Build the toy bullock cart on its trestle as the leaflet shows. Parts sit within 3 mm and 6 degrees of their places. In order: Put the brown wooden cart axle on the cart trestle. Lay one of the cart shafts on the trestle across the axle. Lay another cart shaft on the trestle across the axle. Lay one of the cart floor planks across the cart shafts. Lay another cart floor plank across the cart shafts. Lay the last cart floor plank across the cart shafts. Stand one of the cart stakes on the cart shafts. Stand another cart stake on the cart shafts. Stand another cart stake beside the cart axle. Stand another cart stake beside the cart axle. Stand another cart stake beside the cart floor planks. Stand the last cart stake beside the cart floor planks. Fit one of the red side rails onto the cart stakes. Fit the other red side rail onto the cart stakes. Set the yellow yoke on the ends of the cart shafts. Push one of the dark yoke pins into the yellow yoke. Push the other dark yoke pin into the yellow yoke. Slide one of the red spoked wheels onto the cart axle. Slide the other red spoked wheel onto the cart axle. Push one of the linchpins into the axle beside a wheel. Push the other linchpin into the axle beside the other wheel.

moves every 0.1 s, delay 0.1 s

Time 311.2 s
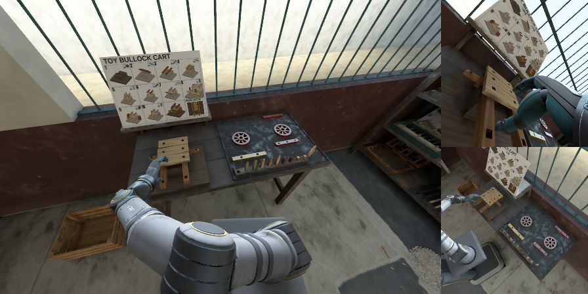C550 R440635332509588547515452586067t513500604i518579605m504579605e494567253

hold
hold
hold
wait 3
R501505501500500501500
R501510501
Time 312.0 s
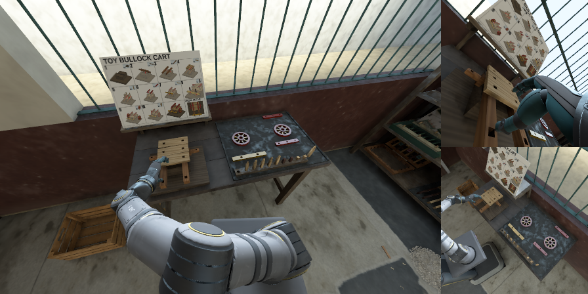C550 R440636332509588547515452586067t513500604i518579605m504579605e494567253

R501512501
R501510501
R502506501
R503502502
hold
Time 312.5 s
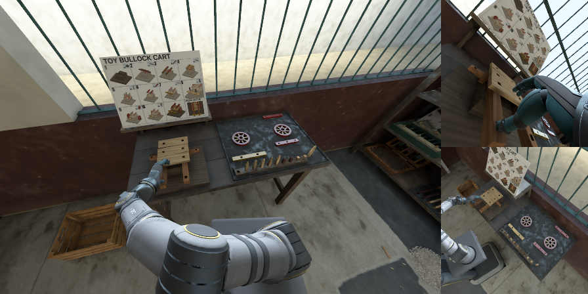C550 R440640332508588547515452586066t513500604i518579605m504579605e492569253

hold
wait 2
R501494501
R502489501t499499501
R501486501
R501487500
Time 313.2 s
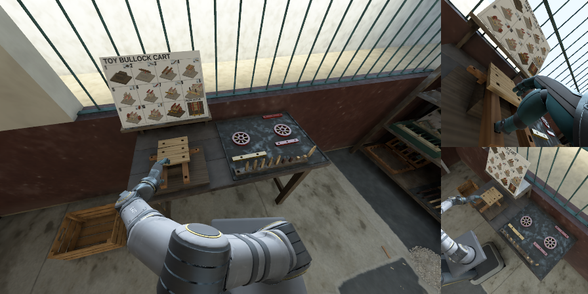C550 R441639333508588547515452586067t513499604i518579605m504579605e493568253

Rt500501500
R501496501
hold
R501499501
hold
hold
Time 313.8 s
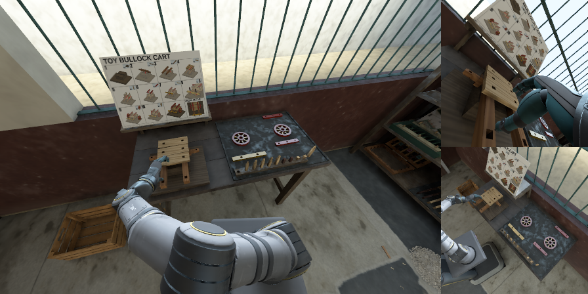C550 R441635333508588547515452586067t512500605i518579605m504579605e494567253

hold
R500498500
R499496499
R499499499500501499500
R500504499
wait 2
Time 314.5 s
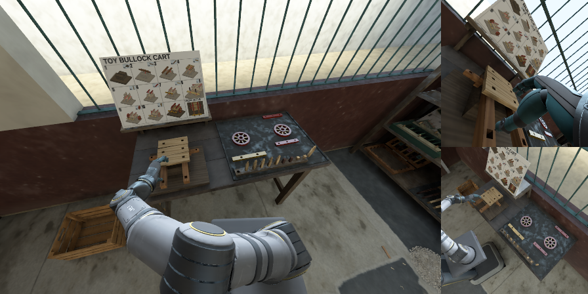C550 R440635332509588547516452586067t512500605i518579605m504579605e494567253

hold
R501500501
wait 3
R501505501500499501500
R501510502
R501511502
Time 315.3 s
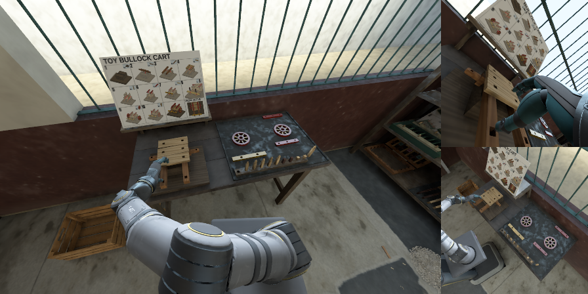C550 R440636332509588547516452586067t512500605i518579605m504579605e493568253

R501509501
R501505501
R502502501
hold
hold
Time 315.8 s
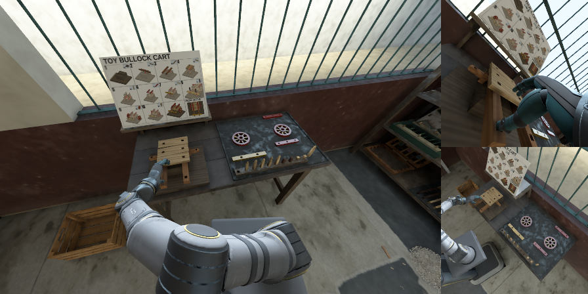C550 R441640332508588547515452586066t512500605i518579605m504579605e492569253

Rt500499499
R501499501
R501494501t500498499
R501488501
R501486501
R501487501t500500501
hold
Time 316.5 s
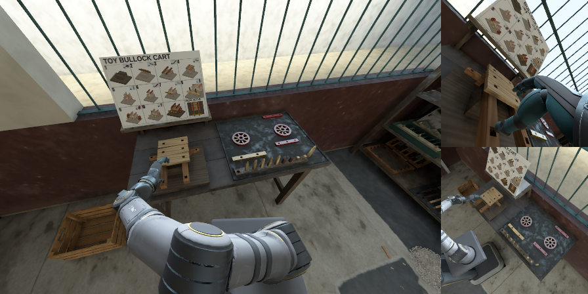C550 R441637333508588547515452586068t513499604i518579605m504579605e493568253

hold
Rt500501500
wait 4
R501493501
R501488501
R501489500
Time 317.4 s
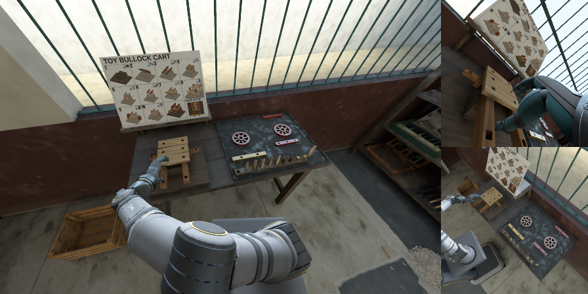C550 R441634333508588547515452586067t513500605i518579605m504579605e494567253

hold
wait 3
Rt500499500i499502500m500495499
Rt500496500i498505500m500478492
Rt500492499i496505500m500465478
Rt500492499i496505499m501464466
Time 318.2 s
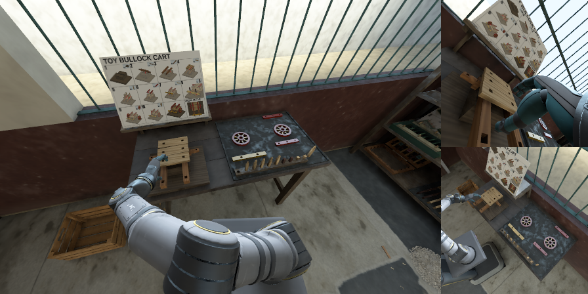C550 R441632332508588547515452586066t513498605i517581605m504572604e496566253

Rt500493499i497505499m502478466
hold
hold
Ri500501500m500499496
R503499502t500502501i500498501
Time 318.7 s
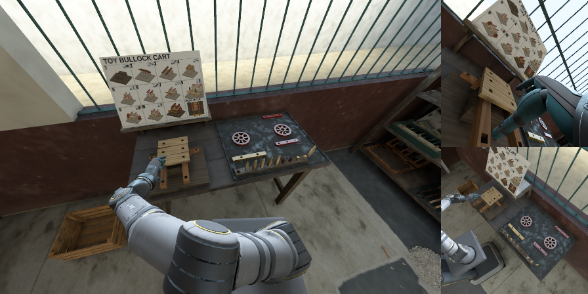C550 R441632332508588547515452586061t513490603i513588604m505537565e496566253

R512495507499502501500t500508501i500492501
R523491514498505502500t500514501i500488501
R538490521496509503500t500512501i499488501
R550493526495512503500t500509501i499488500
R559495528495514504500t500505499i500488500
